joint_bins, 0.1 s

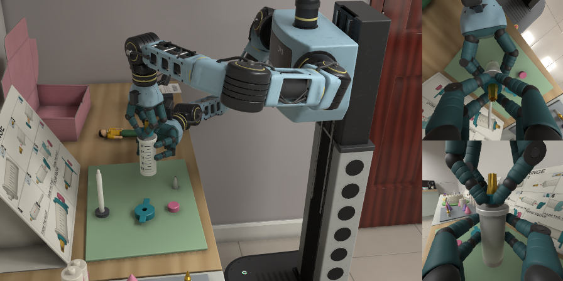R joints 17 16 -49 105 -146 14 -101, 492 122 123, 58 82 0, 82 -58 1, 36, tips 18 -26 130, 19 26 131, -19 26 131, -19 -26 131. L joints 108 34 -100 92 105 -89 11, 496 128 181, 0 -1 -100, -70 71 0, 6, tips 19 11 129, 19 -11 129, -19 -9 129, -19 9 129. Torso joints 681. Base. Camera 564 1358 851, -16 -85 -50, -98 18 2

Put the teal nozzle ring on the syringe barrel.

128 128 128 128 128 128 128 48 128 128 128 128 128 128 128 128 128 128 128 128 126 128 131 128 126 126 86 0 128 128 128 128 128 128 128 128 128 128 128 128 128 128 128 128
